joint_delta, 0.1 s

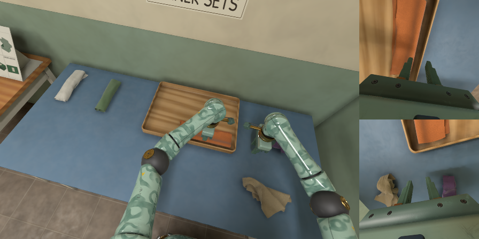R joints 78 12 -60 59 103 -124 -7, 609 -123 112, -1 -1 -100, 100 -1 -1, 34. L joints 78 10 -58 58 100 -123 -9, 615 110 115, 2 -1 -100, -100 1 -2, 34. Torso joints 288. Base. Camera 193 178 874, 53 8 -85, 23 -97 5

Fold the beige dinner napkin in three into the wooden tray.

R501496500494498501498500 L500500501496499502496500 B485481499
